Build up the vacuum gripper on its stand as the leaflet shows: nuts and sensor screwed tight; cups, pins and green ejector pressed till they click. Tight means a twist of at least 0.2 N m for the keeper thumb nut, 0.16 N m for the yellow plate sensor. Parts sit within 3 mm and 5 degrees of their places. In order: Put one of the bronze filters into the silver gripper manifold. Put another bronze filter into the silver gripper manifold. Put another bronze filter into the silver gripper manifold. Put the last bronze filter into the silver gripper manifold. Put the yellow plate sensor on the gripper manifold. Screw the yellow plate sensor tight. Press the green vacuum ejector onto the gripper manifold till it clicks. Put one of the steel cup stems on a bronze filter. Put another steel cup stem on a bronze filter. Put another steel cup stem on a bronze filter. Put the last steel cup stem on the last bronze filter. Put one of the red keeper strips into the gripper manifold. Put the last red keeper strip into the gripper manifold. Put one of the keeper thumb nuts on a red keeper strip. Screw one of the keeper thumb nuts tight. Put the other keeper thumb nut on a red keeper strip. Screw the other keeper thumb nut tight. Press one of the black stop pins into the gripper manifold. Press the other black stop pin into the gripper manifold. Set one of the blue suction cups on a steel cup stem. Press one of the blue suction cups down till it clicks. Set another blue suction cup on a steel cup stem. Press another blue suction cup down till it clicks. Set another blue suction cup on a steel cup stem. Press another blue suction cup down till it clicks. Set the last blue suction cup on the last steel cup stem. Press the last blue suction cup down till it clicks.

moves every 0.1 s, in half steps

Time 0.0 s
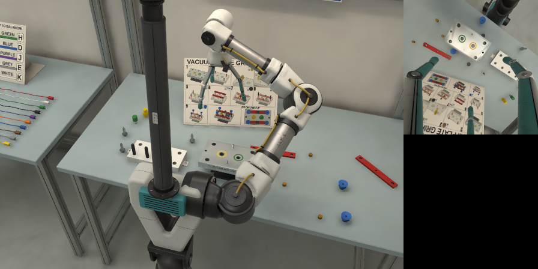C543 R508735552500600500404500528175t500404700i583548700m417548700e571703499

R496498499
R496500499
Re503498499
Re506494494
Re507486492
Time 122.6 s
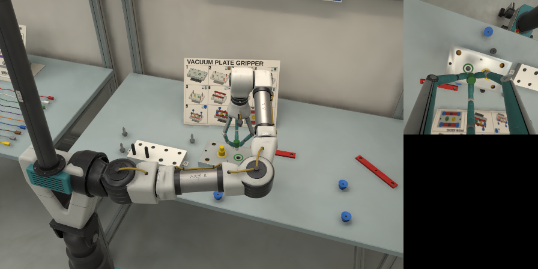C543 R525773525499600500415499553018t500485698i514508699m486508699e529722439

R507528492
R501512496
Rt500514496i478486489m522487490
hold
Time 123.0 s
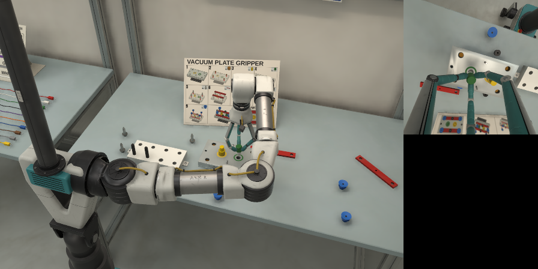C543 R527777524500600500415500553018t500485698i514508699m486508699e529723437

hold
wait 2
Rt500516495i479488491
R496496501
hold
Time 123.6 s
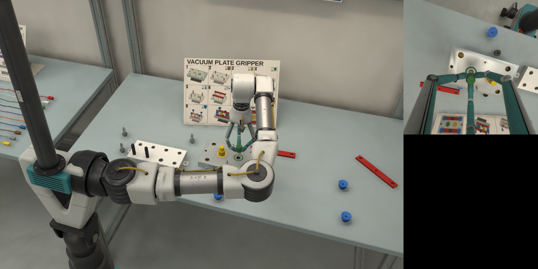C543 R527777524500600500415500553018t500484699i513507698m486508699e529723437

hold
R496502499504500501500
R496510499506500502500
R497516497506500502500
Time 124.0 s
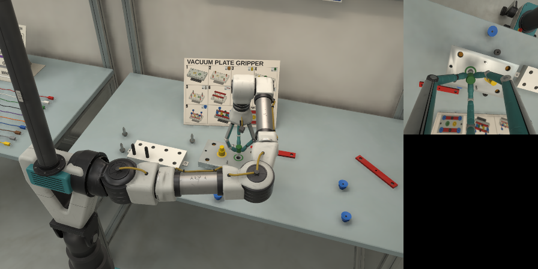C543 R527778524500600501415499553018t500484699i513507698m486508699e529724437

R497520497506500502500
R497526497i478489491m521486490
R497532497
R496536499
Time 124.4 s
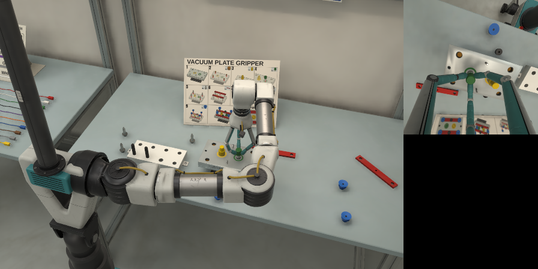C543 R527783524499600503415497553018t500484699i513508698m486507699e529725434

R498536499
R498532499i480487491m523489490
R496528499
R496524499
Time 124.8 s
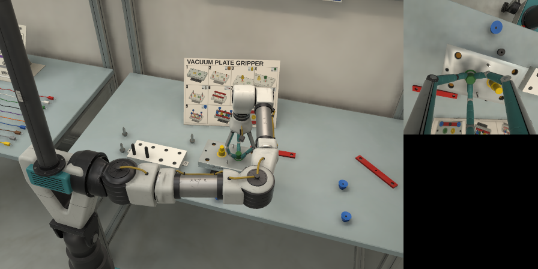C543 R527787524499600504415497553018t500484699i513508698m486506698e529726434

R496526499
R498526499
Rt500518493m522490491
hold
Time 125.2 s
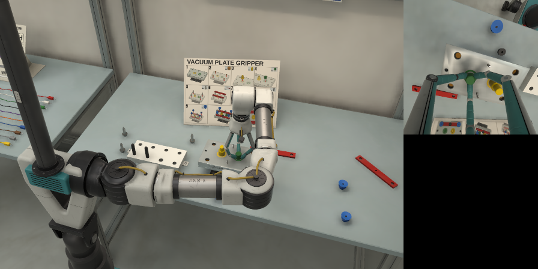C543 R527788524499600504415497553018t500484698i513507697m486506697e529726433

hold
hold
R498508499
R496496499
R496490499
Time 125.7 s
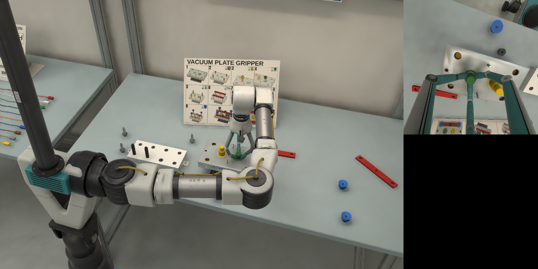C543 R527788524499600504415497553018t500484698i513507697m486506697e529726434

R496488499
R496488499
hold
hold
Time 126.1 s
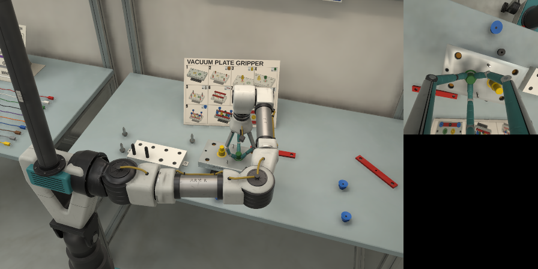C543 R527787524499600503415497553018t500484698i513508698m486506698e529726434

hold
Rt500509498i489493496m511494496
R496492499500498500500t500500499i499500500m501500500
R496492499t500499500i501500500m499500500
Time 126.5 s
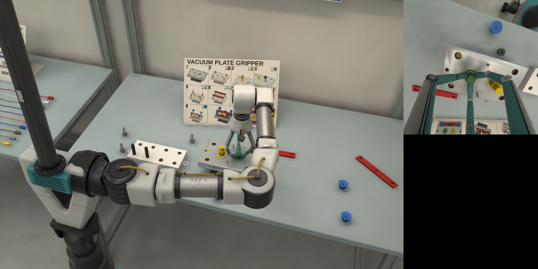C543 R527787524499600503415497553019t500484698i514508698m486506698e529726434

R496488499500500500500t500499500i501501500m499501500
R496470499t500499500i501501500m499501500
R492446504t500501499i499500499m501500499
R472428523i500500499m500500499e502480532
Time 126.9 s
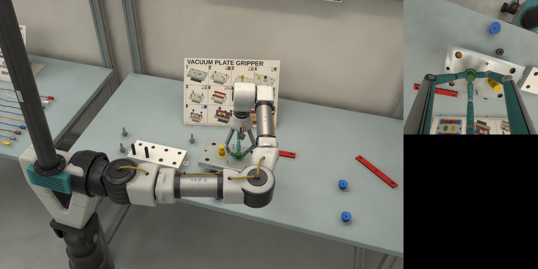C543 R527784525498600503415497552022t500482698i515509698m485508698e529725434

R445422548t500500501i501500500m499501500
R419440571498500499500t500498501i503501501m497502501
R403464589t500497501m498503501
R394488599496500499500t500498501i502501501m498502501
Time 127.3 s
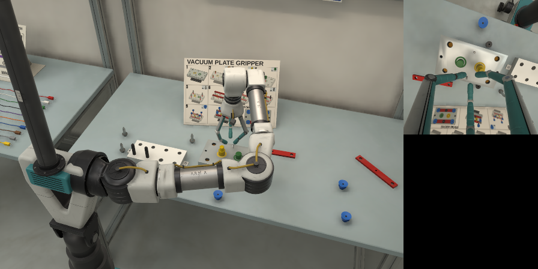C543 R519774532499600503415497553025t500481699i516509699m483509698e529722446

R390504602
R389518601t500499501e480492617
R389526599t500499500i501501500
R390536597501500498500
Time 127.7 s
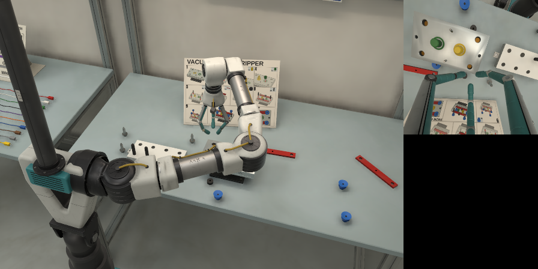C543 R500776549499600501415499553029t500479700i518510699m482510699e526720465

R392542596
R395552595498500499500
R401560588
R422564568
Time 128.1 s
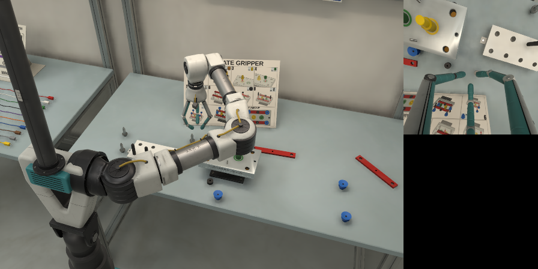C543 R484783564500600500415500553030t500478699i519511699m482510699e520721483

R446564544
R470546522
R487528508
R492510504
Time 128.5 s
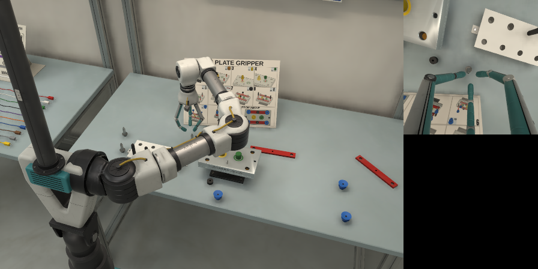C543 R478792570500600500415500553030t500478699i519511699m482510699e516725490

hold
hold
hold
R498498499
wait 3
R510490495501500498500
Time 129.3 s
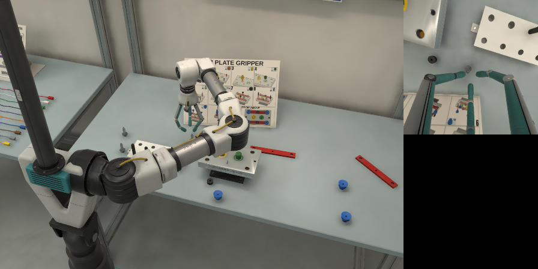C543 R478793570499600500415499553030t500478699i519511699m482510699e516725490

R524484491
R528490490
R526502491
R516508495
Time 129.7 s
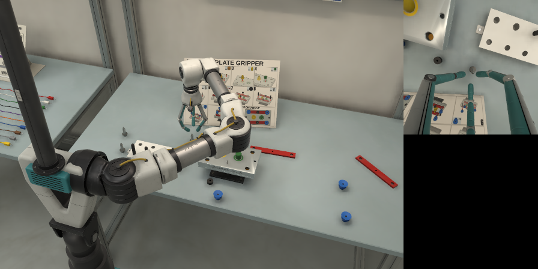C543 R482792569500600500415500553030t500478699i519511699m482510699e517725488

hold
hold
hold
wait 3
R486502498
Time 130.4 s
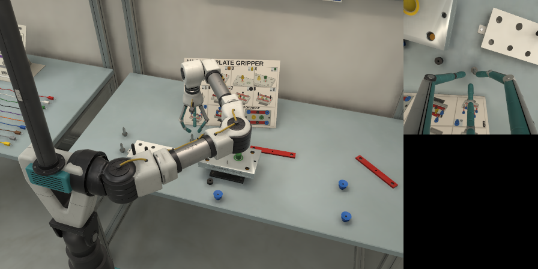C543 R483793569500600500415500553030t500478699i519511699m482510699e518725487

R476510497498500499500
R476530497
R482550497e499516502
R492566498
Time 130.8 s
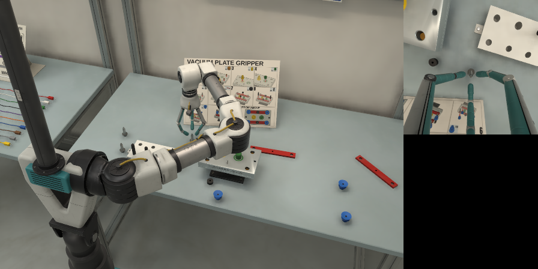C543 R480798569500600499415501553030t500478699i519511699m482510699e517727488

R496568499t500503500i498499500m502499500
R498552499t500505500i496498500m504498500
R496530499500498500500i496498500
Rt500505500i496498500m503498500
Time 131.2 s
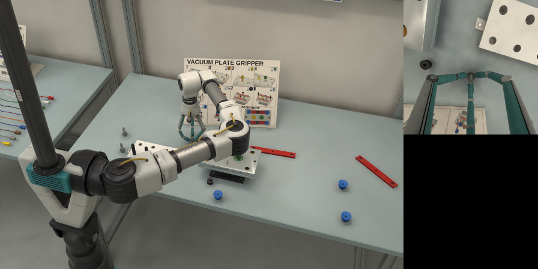C543 R480806569500600499415501552021t500483699i515509699m485508699e517730489

R497502497502500501500t500505500i496497500m503498500
Rt500505500m503498500
R498498499t500505500i496498500m503498500
R498496499500502500500t500505500i496498500m503498500
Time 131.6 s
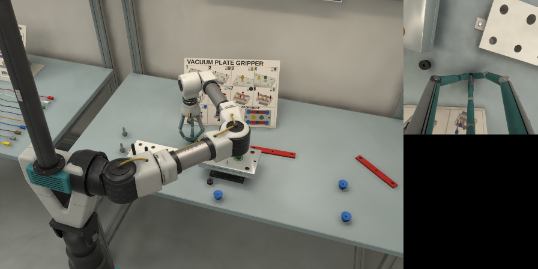C543 R480806569500600500415500553010t500490700i510506699m489506699e517730488

Rt500505500i496498500m503498500
Rt500502499i498498499m502499499
Rt500507497i491494496m509495496
R499494497t500512495i485491493m515492493
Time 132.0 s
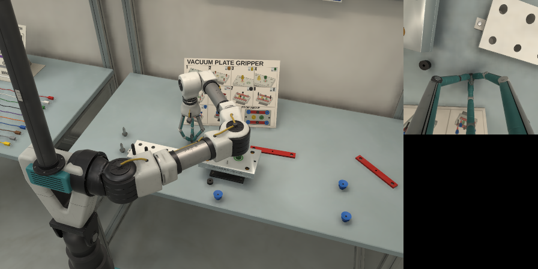C543 R480806569500600500415500553008t500492699i509506699m490506699e517730488

R499478496t500513495i483490493m517491493
R505454491
R517428478
R531410462
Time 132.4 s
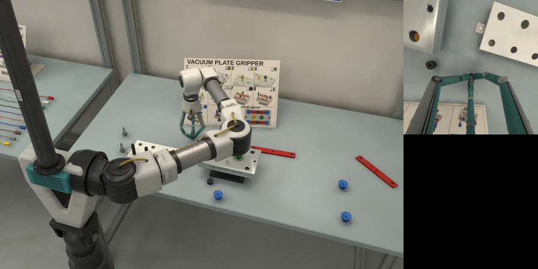C543 R482800567500600500415500553006t500492699i509505699m490505699e518728487

R546402445i483491492
R556402434
R563406426
R566412422
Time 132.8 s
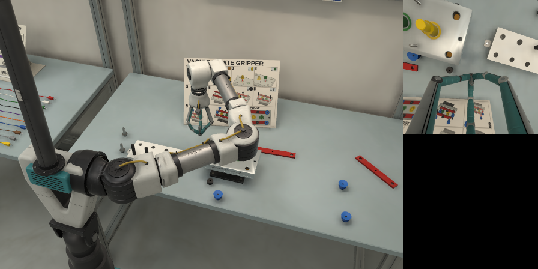C543 R491785558500600500415500553006t500493699i509505699m490505699e522723477

R570424417
R572440418
R557472432
R538502453e512502447
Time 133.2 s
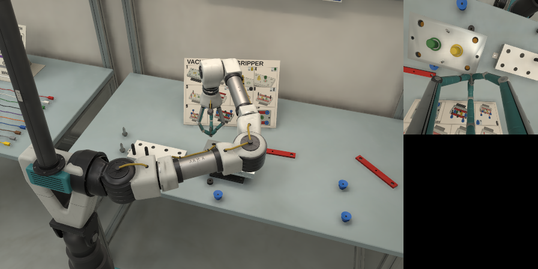C543 R501777546500600500415500553006t500493699i509505699m490505699e526721463

R519516474e506500466
R508516488e503502484
hold
hold
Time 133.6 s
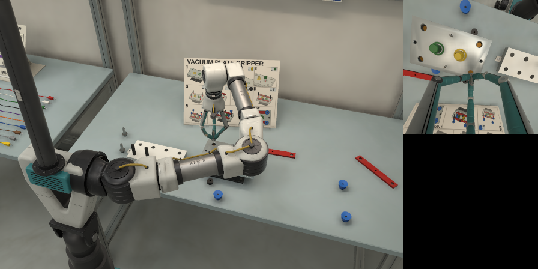C543 R503780544500600500415500553006t500493699i509505699m490505699e527721460

hold
hold
hold
R499502497501500503500
R501510496505500504500
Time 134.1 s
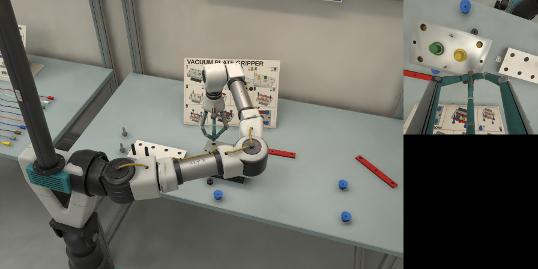C543 R503780544500600500415500553006t500493699i509505699m490505699e527721459

R502516494505500506500
R500520494
R499520497503500503500
R496522499
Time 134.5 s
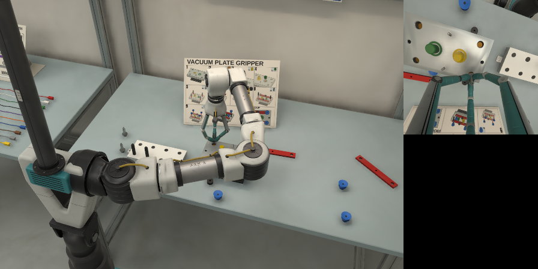C543 R504784543497600502415497553006t500493699i509505699m490505699e528723457

R499524497
R497522497t500511496m517492493
R498516499
hold
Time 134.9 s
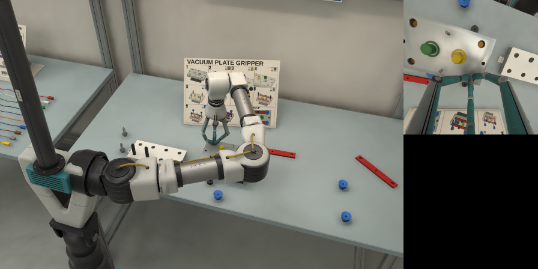C543 R504787543497600502415496553006t500492699i509505699m490505699e528724456

hold
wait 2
R496498499500498500500t500506498i491496497m509496497
Rt500499500i500500501m500500501
Ri501500500m499500500
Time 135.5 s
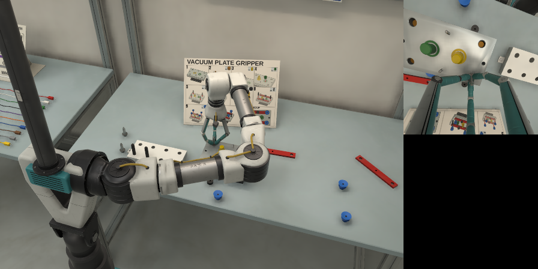C543 R504787543497600502415496553008t500492699i509506699m490506699e528724456

R496494499500500500500t500499500i501501500m499501500
R496472499t500498500i501501499m499501499
R494446498t500497500i502501500m498501500
R475422500501492498500t500493500i505503500m495503500
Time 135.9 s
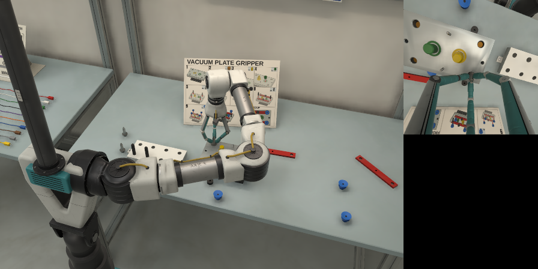C543 R504785543497600502415496553013t500489699i511507699m488507699e528723456

R450416505501482498500t500496500i503501500m497502500
R417432510501468498500t500492500i506503500m494504500
R393458515499458497500m497502500
R375480517501452498500e485486562
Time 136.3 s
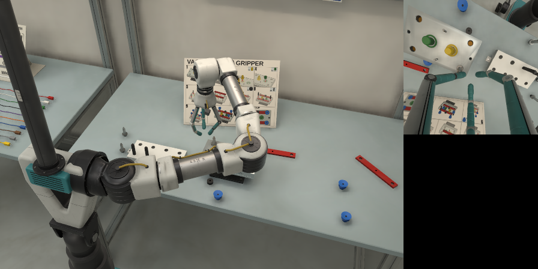C543 R492774545498600502407497538029t500479699i518510699m481511699e527720462

R369494517501448498500e480486569
R367502517501448498500
R365506516501448498500
R365512516500448500500
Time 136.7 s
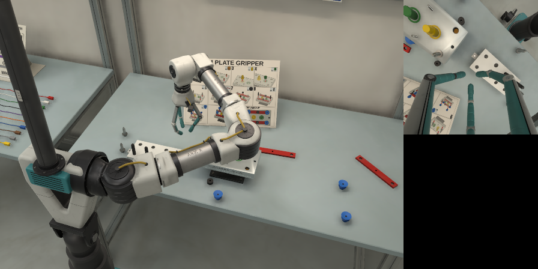C543 R472774548499600502401498511030t500479699i518511699m481511699e523718474

R365514516500448500500
R365516516500448500500
R365518516501446498500
R365520516501446498500
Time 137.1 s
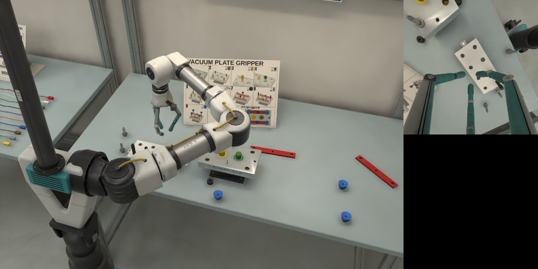C543 R451777551499600501402499483030t500479699i518511699m481511699e517718488

R365522516501446498500
R365524516500448500500e436502589
R365526516500448500500
R365528516500448500500
